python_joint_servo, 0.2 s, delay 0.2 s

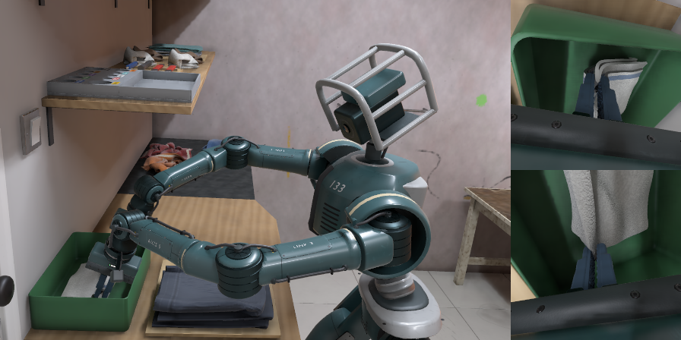R joints 94 15 -107 61 -95 63 -41, 655 -103 861, 36 0 -93, 93 0 36, 6. L joints 82 17 -82 59 73 -69 -49, 660 89 862, 35 -14 -93, 93 -1 36, 7. Torso joints 323. Base. Camera 390 1104 1516, -7 -95 -31, -100 5 6
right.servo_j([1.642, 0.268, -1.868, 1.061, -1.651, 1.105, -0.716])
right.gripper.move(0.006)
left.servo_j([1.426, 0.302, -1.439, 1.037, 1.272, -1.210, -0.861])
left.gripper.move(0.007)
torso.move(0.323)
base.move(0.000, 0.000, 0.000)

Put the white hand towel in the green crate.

right.servo_j([1.652, 0.291, -1.871, 1.118, -1.650, 1.123, -0.688])
right.gripper.move(0.005)
left.servo_j([1.420, 0.332, -1.441, 1.105, 1.263, -1.230, -0.814])
left.gripper.move(0.005)
